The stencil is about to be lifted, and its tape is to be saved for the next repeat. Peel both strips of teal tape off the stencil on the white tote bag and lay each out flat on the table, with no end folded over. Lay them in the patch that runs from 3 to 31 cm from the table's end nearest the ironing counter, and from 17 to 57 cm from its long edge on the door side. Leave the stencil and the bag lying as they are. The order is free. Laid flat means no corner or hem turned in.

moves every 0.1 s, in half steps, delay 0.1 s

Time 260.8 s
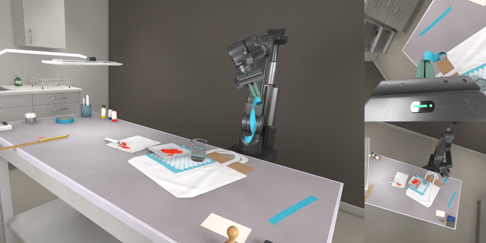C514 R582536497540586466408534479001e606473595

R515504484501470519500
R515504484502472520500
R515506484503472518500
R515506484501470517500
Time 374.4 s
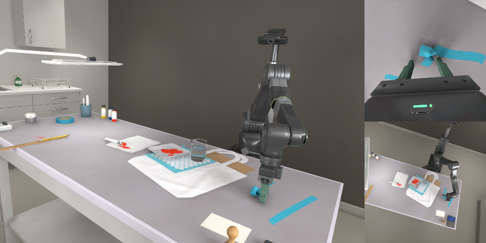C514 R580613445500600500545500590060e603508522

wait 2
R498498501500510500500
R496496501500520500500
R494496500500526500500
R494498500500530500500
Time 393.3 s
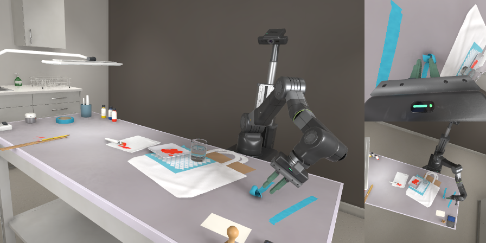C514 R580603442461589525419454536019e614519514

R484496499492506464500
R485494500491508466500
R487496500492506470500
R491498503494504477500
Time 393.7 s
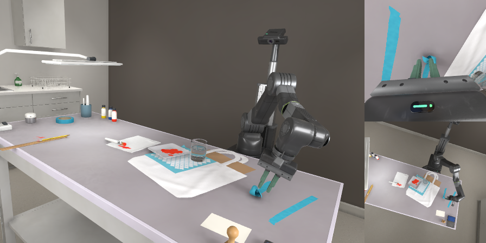C514 R577602442482596521413475542019e607517515

R493510504498502487500
R496516505498502493500
R498514506
hold
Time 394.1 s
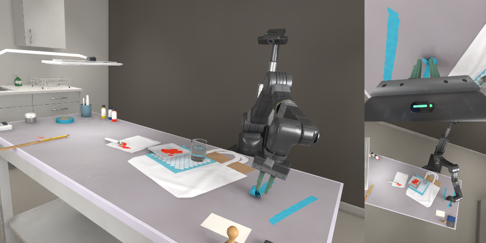C514 R576605442492598519411484544019e603516516

R499498504
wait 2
R499504504
R499508504
R499512504
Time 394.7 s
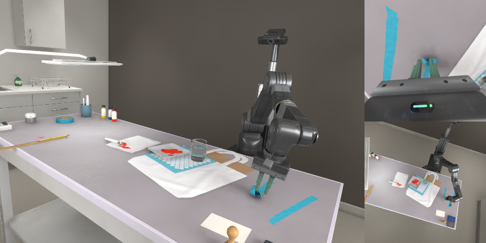C514 R576606443491598519411484544019e603516516

R499512504
R499510504
R499508504
R499504504
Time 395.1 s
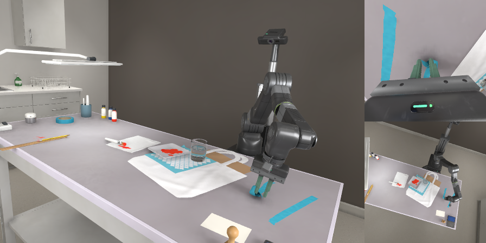C514 R576608443491598519411484544019e603517515

hold
hold
R499498502501500498481
hold
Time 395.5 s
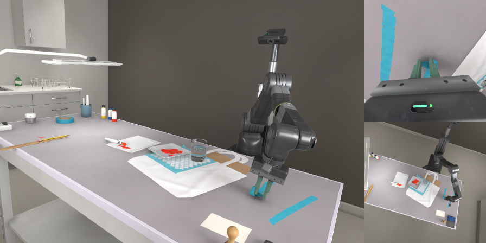C514 R576609443492598519411484544019e603517515

R499498504500500500500
R501498504
hold
hold
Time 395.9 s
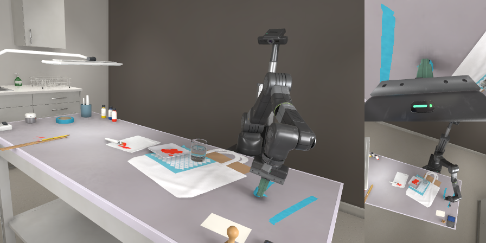C514 R576609443492598519411484544000e603517515

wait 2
R499492504
R499486504
R498482506
R498482506
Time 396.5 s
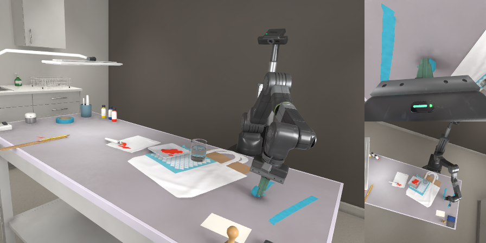C514 R575607443492598519411484544000e603516516

R498482506
R498482506
R498482506
R498482506
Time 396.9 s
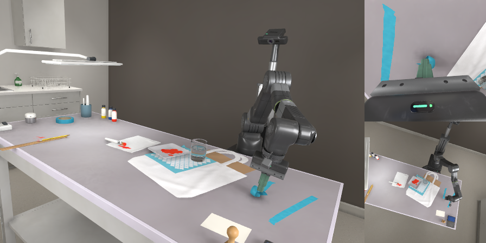C514 R575604444492598519411484544000e603514517

R498484506500498500500
R498486506
hold
R499496504
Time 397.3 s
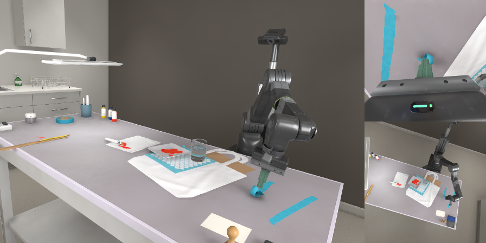C514 R575601445492598519411484543000e603513518

hold
hold
R514494502499496510520
R527492502496492520500
R537490503496490526500
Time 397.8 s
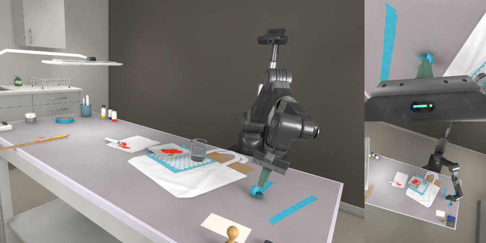C514 R578601444484597518411478540000e606512519

R537490503496490526500
R533492502497490524500
R527492502496492520500
R516494503
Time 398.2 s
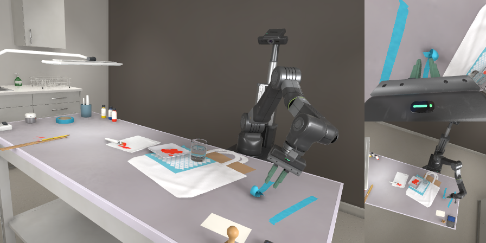C514 R584599444468594515413465535020e613510520

R505496504499498504500
hold
R499498502
R501494502
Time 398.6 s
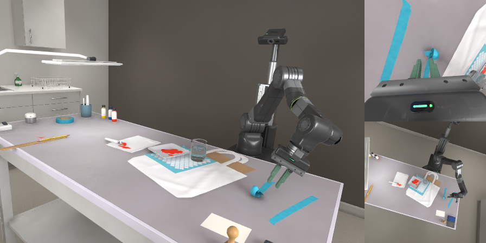C514 R585599444465593514414462534020e615509521

R500476506
R499452510
R496432513
R495424515
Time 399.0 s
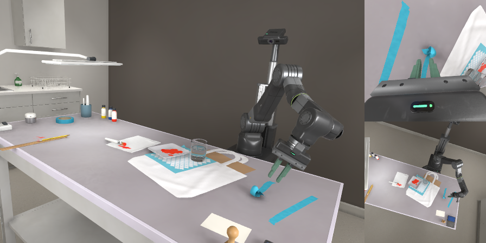C514 R585590446465593514414462534020e615506524

R497426516
R498436512
R500462508
hold
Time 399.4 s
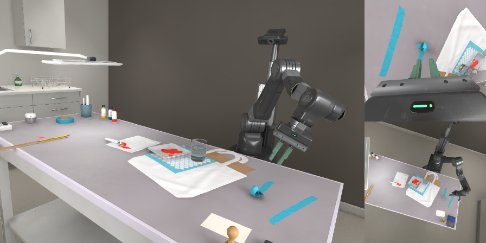C514 R585577448465593513414462534020e615501529

R499498504
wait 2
R498498501
R490496497495504503500
R481494494492508506500
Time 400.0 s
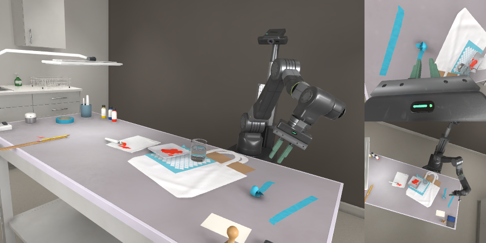C514 R585577448465593514414462534020e614501529

R473490492486510510500
R464488489481512513500
R455484484476514516500
R448480480472516517500
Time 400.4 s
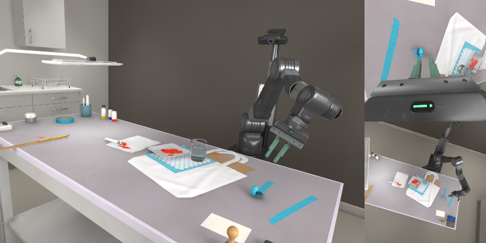C514 R578576445458590507421460546020e613500530

R442474476465516519500
R439468473461518519500
R436462470458518521500
R437456468454514520500
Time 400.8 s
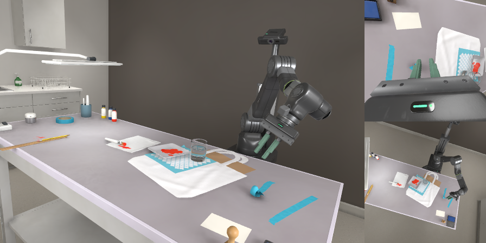C514 R565570439445583491434464566020e610498533

R437450466449512518500
R441446466445510515500
R452446465444504512500
R463444464443500508500
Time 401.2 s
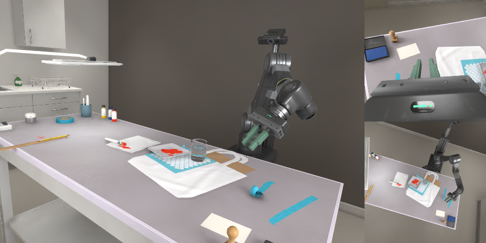C514 R552560431434568468444484581020e606494538

R475446465445494502500
R489450467447488494500
R507458471449480489500
R528468471455472482500
